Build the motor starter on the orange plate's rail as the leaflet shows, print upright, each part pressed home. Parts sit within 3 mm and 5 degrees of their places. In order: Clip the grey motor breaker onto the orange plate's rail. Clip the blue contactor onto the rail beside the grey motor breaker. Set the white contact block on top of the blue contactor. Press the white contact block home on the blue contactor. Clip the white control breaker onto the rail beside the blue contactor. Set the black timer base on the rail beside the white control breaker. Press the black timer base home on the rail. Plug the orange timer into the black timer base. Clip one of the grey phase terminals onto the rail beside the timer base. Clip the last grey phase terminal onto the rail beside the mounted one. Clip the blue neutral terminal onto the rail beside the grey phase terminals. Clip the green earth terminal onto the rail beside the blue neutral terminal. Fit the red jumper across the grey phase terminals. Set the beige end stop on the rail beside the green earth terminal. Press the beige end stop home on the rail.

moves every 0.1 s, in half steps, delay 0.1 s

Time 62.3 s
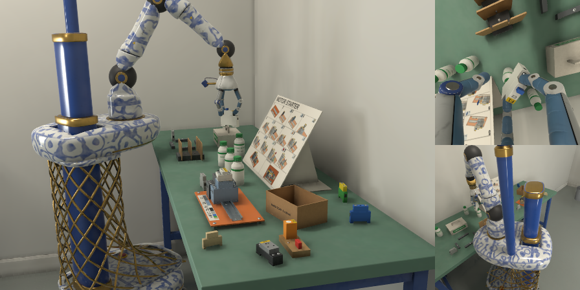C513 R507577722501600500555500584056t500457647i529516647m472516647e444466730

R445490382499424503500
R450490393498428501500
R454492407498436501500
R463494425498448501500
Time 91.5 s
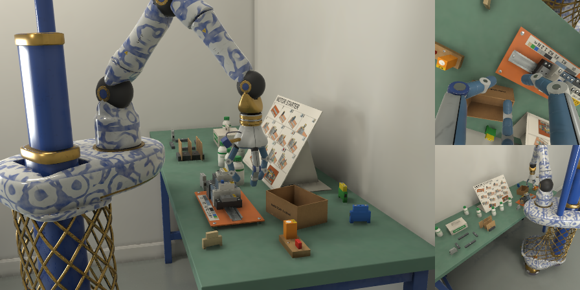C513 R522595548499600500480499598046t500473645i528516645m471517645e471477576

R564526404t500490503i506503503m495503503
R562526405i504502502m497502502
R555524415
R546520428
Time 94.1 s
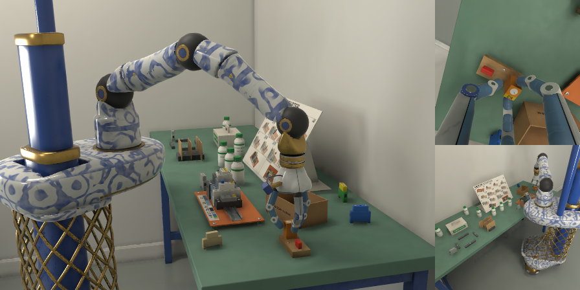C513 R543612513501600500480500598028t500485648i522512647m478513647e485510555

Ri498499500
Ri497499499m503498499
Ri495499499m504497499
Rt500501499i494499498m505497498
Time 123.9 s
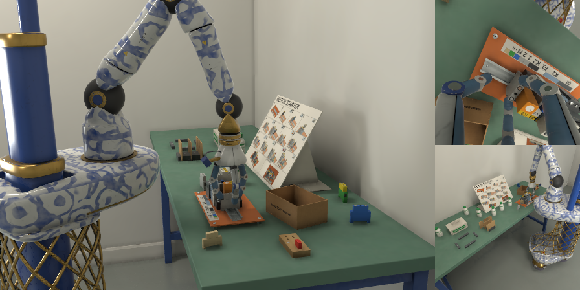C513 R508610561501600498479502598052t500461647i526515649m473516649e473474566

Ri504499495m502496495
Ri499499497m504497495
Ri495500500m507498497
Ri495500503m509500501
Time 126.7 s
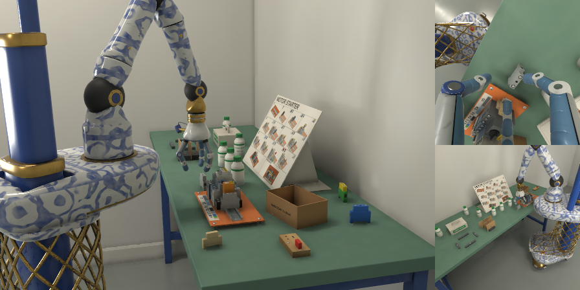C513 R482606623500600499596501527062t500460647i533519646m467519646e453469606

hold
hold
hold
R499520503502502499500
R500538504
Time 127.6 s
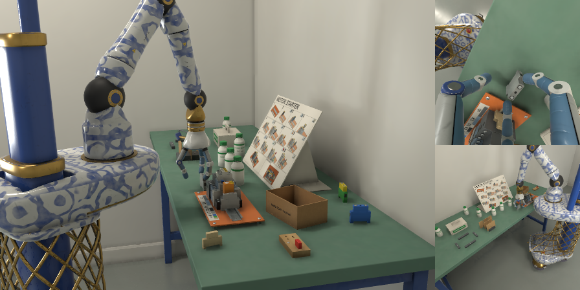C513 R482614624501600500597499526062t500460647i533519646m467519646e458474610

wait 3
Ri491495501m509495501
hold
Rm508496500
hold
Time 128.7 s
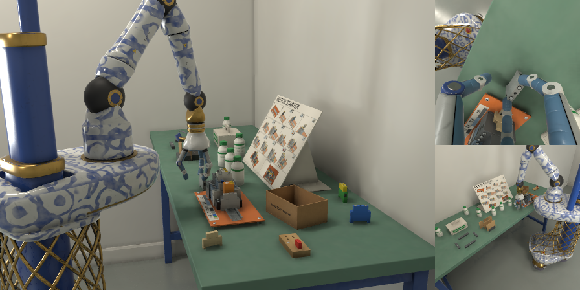C513 R482614624501600500597499526051t500460647i527515647m473514647e458475610

Ri490498496m510498497
Ri489500496m511499496
hold
hold
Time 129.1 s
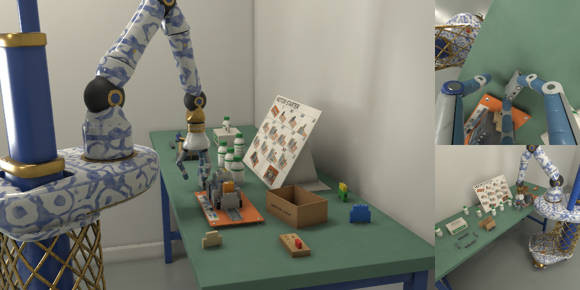C513 R482614624501600500597499526049t500460647i525513646m474514647e458475610

R501478497
R503454492500498500500
R509434476500486500500
R518424458500474500500
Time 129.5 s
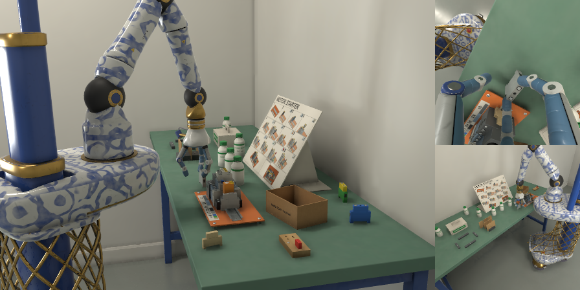C513 R482609623501600501596499527049t500460647i525514646m474514646e455471608

R526416442500466500500
R529410429500460500500
R533416419500452500500
R537428408499446498500
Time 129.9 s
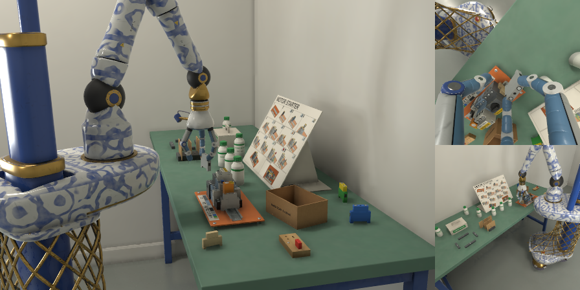C513 R487592612501600501587499549049t500460647i525514646m474514646e445462591

R541450399497440499500
R544470391497434499500
R546488386497432499500
R547498383497430499500
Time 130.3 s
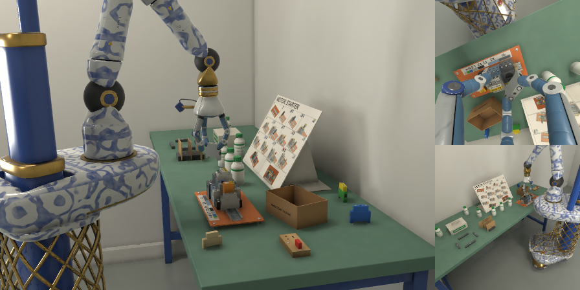C513 R493581594501600502564498577049t500460647i525514646m474514646e440458579

R547510383497430499500
R547522388499432498500
R542546397499438498500
R537568408498446496500
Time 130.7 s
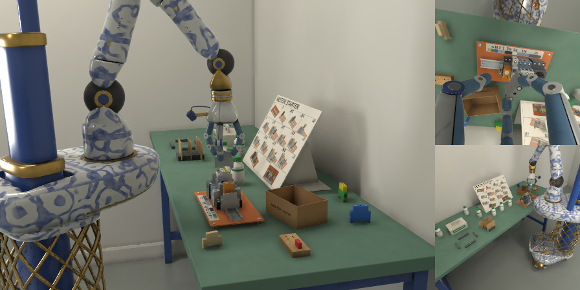C513 R503581569501600502518498598049t500460647i525514646m474514646e448460574

R525582435496462497500
R514582463497478499500
R507572481499490498500
R505556491499494498500
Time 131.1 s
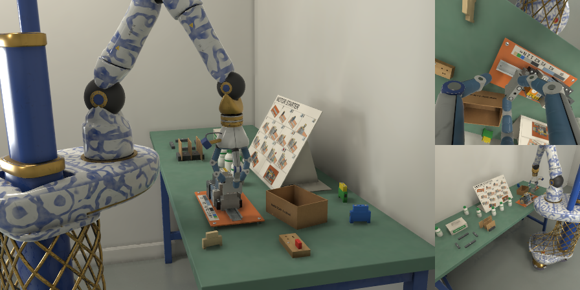C513 R509597552501600502483499599049t500460647i525514646m474514646e465468567

R501530497
hold
R500500500
hold
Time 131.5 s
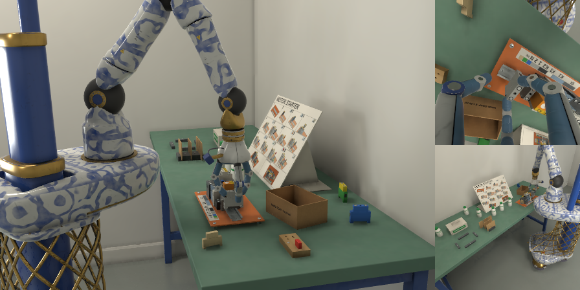C513 R510605551501600501480499598049t500460647i525514646m474514646e470472565

hold
hold
R497504512
R496508524
R495512531502498499500e506504517
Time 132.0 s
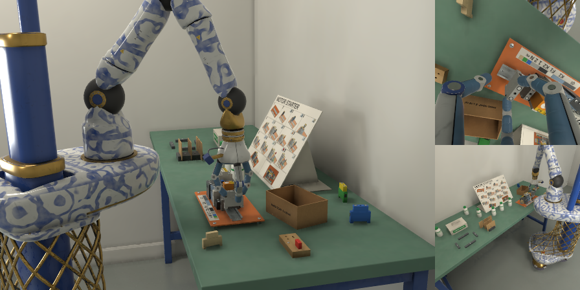C513 R510605551502600501481499598049t500460647i525514646m474514646e470472565

R494512529e507504515
R494512520
R497512512
R500512504
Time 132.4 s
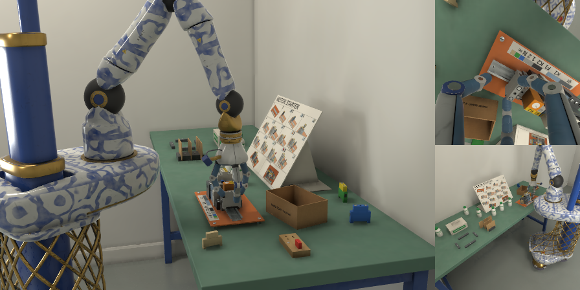C513 R509608557502600502480499598049t500460647i525514646m474514646e472473568

R501508502
R500506500
R500506500
R500508500501500502500
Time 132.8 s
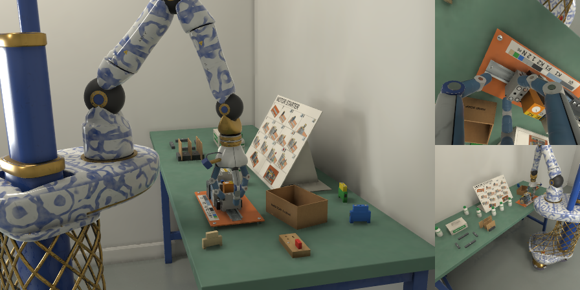C513 R509610558502600502480499598049t500460647i525514646m474514646e473474568

R500512500500500504500
R500514500
R500516500
R500520500i499501503m502501502
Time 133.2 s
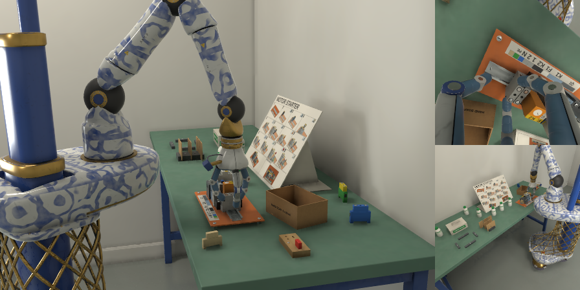C513 R509611558500600502480498598049t500460647i525513645m474513645e475476568

R500522500i499502505m503503503
R500522500i495502505m503503505
R500522500i492502504m505503504
R500518500i492503504m505505504
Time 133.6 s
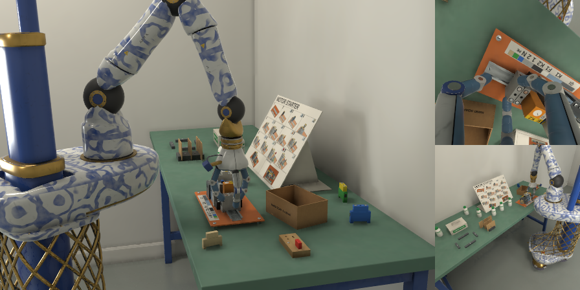C513 R509611558500600503480497598049t500460647i526513645m475513646e475476567

R500514500i492504503m505506503
R500506500
R500502500
R501502502i501501496m501500496
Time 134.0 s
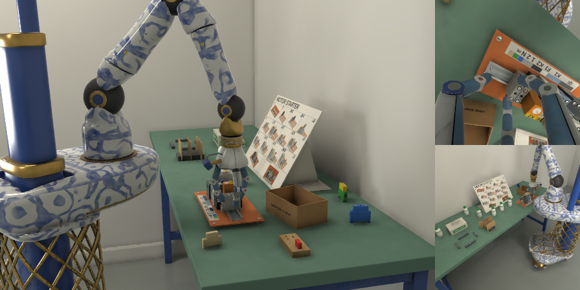C513 R509610558500600503480497598050t500460647i525515650m474515650e474475567

Ri507503496m496501496
Ri511505496m493502496
Ri507503495m496501495
Ri497498498m502498498
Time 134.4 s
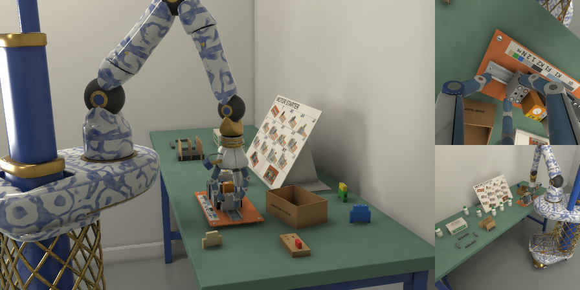C513 R509611558500600502480498598054t500460647i529516647m472516647e474475568

Ri492496500m506497500
Ri492496502m505498502
hold
Ri507504501m492505501
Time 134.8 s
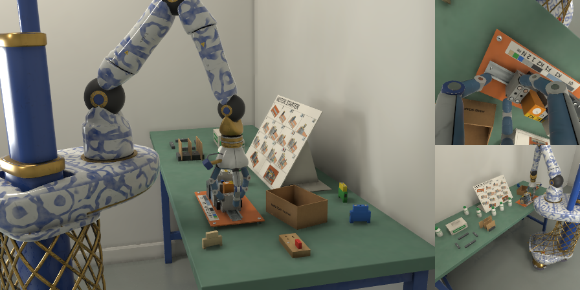C513 R509610558500600502480498598053t500460647i529516645m473515645e474475568

Ri509505500m491506500
Ri509506500m491506500
Ri503502500m497502500
R500498500
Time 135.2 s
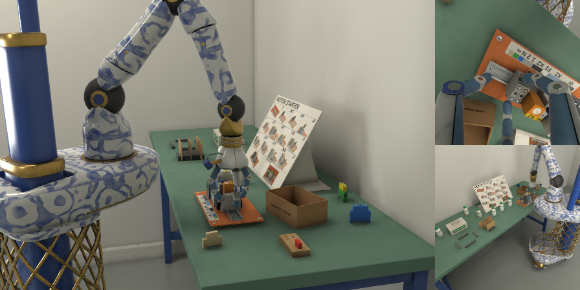C513 R509610558500600502480498598063t500460647i535520647m466520646e474475568

R500484500i499499500
R500466500
R500446500i499500500m501500500
R499438498
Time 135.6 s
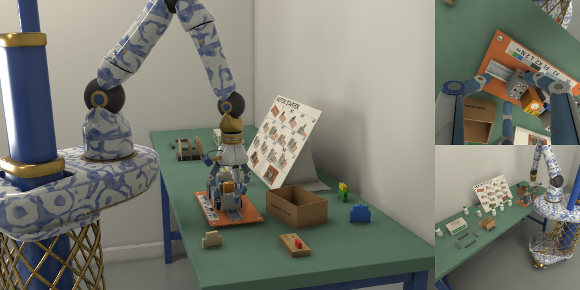C513 R509607558500600502480498598064t500460647i535520647m465520646e472473569

R500444500
R500456500
R500476500
R500492500
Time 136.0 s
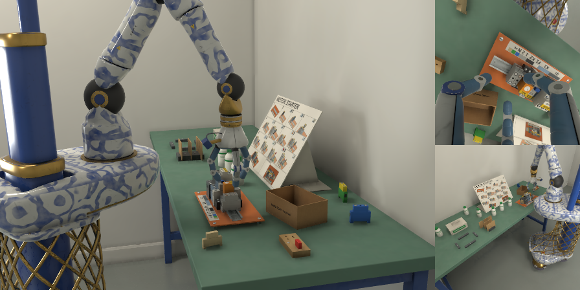C513 R509595558500600502480498598064t500460647i534520647m466520646e463467570

hold
hold
B500499500
B503491501
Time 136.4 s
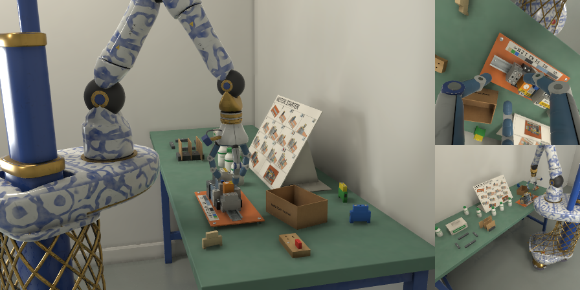C513 R509594558500600502480498598063t500460647i534520647m466520646e462467570

B508477502
B513464503
B514460502
B511467502
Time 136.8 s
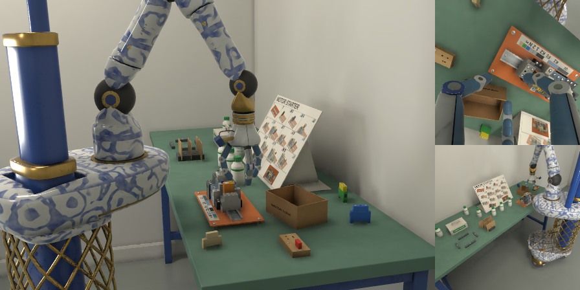C513 R517594555500600502479498598063t500460647i534520647m466520646e470467567

B506482501
hold
hold
hold
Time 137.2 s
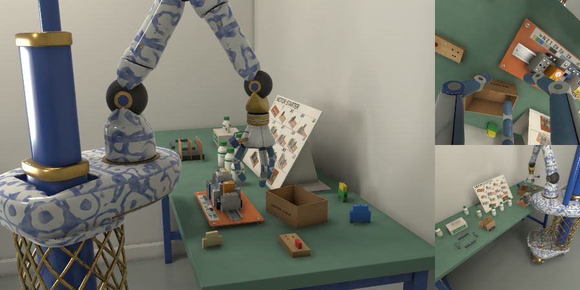C513 R526594551500600502479498598063t500460647i534520647m466520646e479467563

R502500499
hold
hold
R522502496500502500500
R549506492500504500500
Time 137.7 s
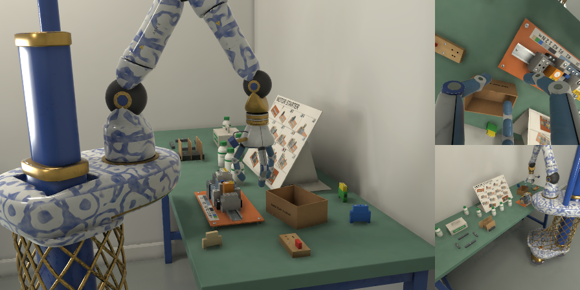C513 R525594551500600502479498598063t500460647i534520647m466520646e479467563

R574510492500508500500
R590512489500510500500
R606514486498510501500
R619516485497512499500
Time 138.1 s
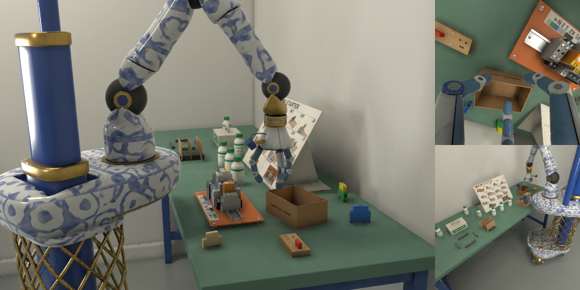C513 R540596549500600502484498599063t500460647i534520647m466520646e488473563

R625518484499512498500
R627518483499512498500
R626518481499514498500
R624518482498514496500
